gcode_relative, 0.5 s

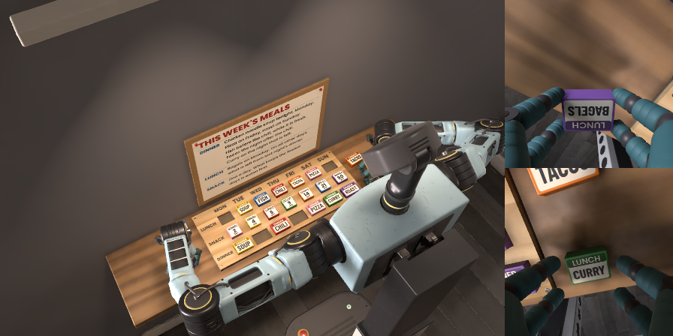R 333 -256 49, -4 0 -100, -22 -98 1, 53, tips 19 -35 131, 19 34 131, -19 34 131, -19 -34 131. L 341 476 72, 0 0 -100, 50 -87 0, 44, tips 19 29 131, 19 -31 131, -19 -30 131, -19 30 131. Base. Camera -305 565 1461, 51 -27 -82, -50 -87 -3

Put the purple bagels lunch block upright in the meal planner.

T1 G91 G1 X-0.4 Y-0.2 Z-0.2 A-0.4 B-1.0 C-23.7 S53.1
T2 G91 G1 X37.4 Y-62.7 Z-0.7 A0.5 B0.0 C46.0 S29.6
